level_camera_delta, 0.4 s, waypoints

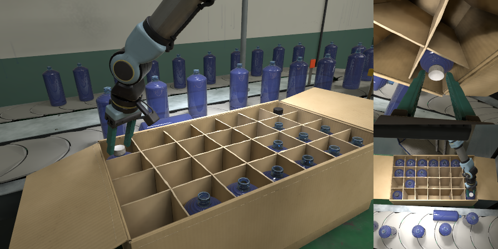R -196 293 570, -32 91 26, -63 0 -78, 43. Camera 390, -2 39 92, 100 5 0

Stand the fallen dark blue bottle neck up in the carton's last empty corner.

R507449524507483497500
